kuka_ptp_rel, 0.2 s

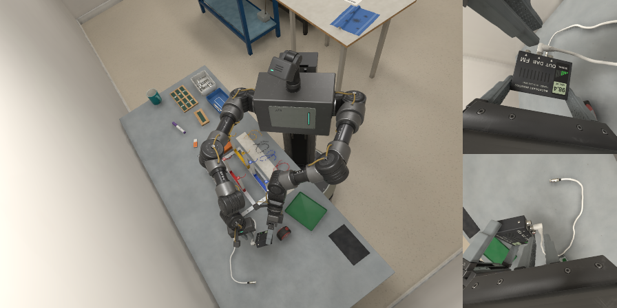R joints 106 10 -111 55 -70 27 -65, 688 -130 1012, 11 20 -97, 42 -90 -14, 17. L joints 105 -7 -119 88 -57 -39 99, 665 -46 973, 80 -12 -58, -59 -13 -79, 100. Torso joints 709. Base. Camera 956 145 2327, -44 -29 -85, -22 95 -21

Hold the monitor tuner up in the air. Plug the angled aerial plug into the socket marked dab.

R: PTP_REL {A1 1.87, A2 -0.75, A3 -1.27, A4 -0.60, A5 -0.84, A6 1.96, A7 0.35}
L: PTP_REL {A1 0.28, A2 3.24, A3 1.18, A4 3.67, A5 -0.93, A6 -0.04, A7 2.56}
L: GRIP(89.7)
